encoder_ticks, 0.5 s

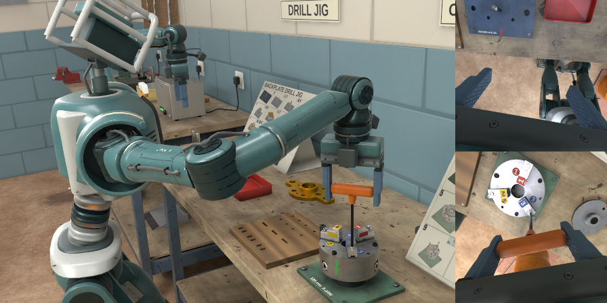R joints 104 64 -88 82 -86 105 149, 480 -426 231, 1 0 -100, 76 -65 0, 83. L joints 16 123 13 127 -47 93 -143, 269 318 312, 0 0 -100, 0 -100 0, 110. Torso joints 395. Base. Camera 48 -1234 628, 22 93 -31, 97 -25 -7
3233,2779,1045,2982,1072,3239,3748,83,2227,3443,2201,3490,1518,3105,425,110,395,0,0,2048

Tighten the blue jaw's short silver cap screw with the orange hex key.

3235,2775,1054,2976,1071,3250,3891,73,2227,3443,2202,3490,1518,3105,425,110,395,0,0,2048
